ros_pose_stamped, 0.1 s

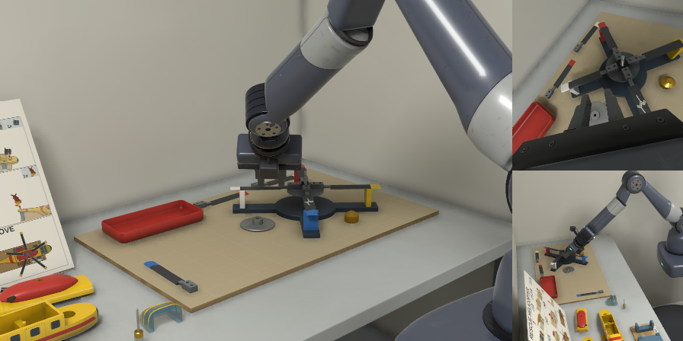R 681 -29 95, 53 -40 -75, -61 -79 -1, 26. Base. Camera -384 719 533, 79 -53 -31, -56 -83 -1
pose: {position: {x: 0.6814, y: -0.0287, z: 0.0946}, orientation: {x: 0.884, y: -0.304, z: 0.337, w: 0.112}}
gripper: {position: 0.0264}
base: {forward: 0.0000, left: 0.0000, turn_left: 0.000}

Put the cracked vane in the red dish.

pose: {position: {x: 0.6794, y: -0.0737, z: 0.1075}, orientation: {x: 0.904, y: -0.285, z: 0.303, w: 0.094}}
base: {forward: -0.0002, left: -0.0001, turn_left: 0.000}
